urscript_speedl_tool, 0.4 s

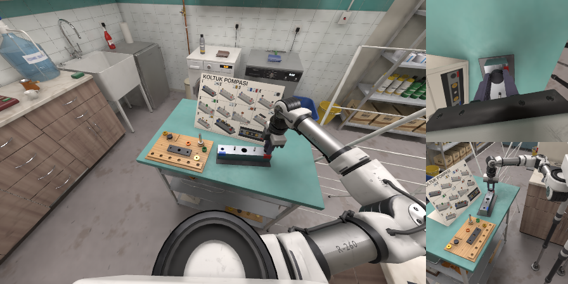R 251 509 406, 0 100 0, 3 0 -100, 26. Camera 1466, 0 75 66, 100 0 0

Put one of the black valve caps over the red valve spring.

speedl(in_tool([0.000, 0.001, 0.001, -0.01, 0.00, 2.09]), a=5)
rq_move(255)
